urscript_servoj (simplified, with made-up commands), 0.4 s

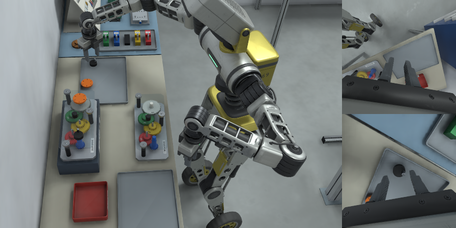R joints 81 63 -97 61 -86 75 62, 476 -513 909, 0 0 -100, -90 -43 0, 50. L joints 135 77 -116 122 -73 100 -9, 333 325 1122, 0 0 -100, 80 59 1, 26. Torso joints 466. Base. Camera 726 1016 2261, -27 -60 -76, -93 36 5
right: servoj([1.4120, 1.1001, -1.6995, 1.0576, -1.5045, 1.3023, 1.0752])
right: rq_move(138)
left: servoj([2.3613, 1.3408, -2.0324, 2.1279, -1.2669, 1.7454, -0.1609])
left: rq_move(195)
set_torso([0.466])
set_base([0.000, 0.000, 0.0000])

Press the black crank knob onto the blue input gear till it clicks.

right: servoj([1.3429, 1.0691, -1.7016, 1.0091, -1.4904, 1.2347, 1.0556])
